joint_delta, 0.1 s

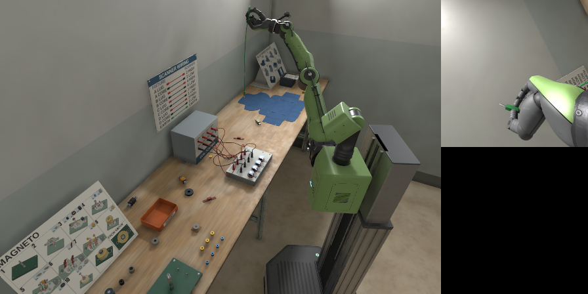R joints -7 131 22 41 -78, 424 -703 743, 75 3 67, 55 -60 -58, 1, tips 19 34 106, 19 55 108, 7 45 63, -10 44 56. Torso joints 561. Base. Camera 438 856 1059, 7 -79 -61, -100 -8 -1

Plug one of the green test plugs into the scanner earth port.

R502500501501499499t501509496i502492495m500500500r500500500 B500500500
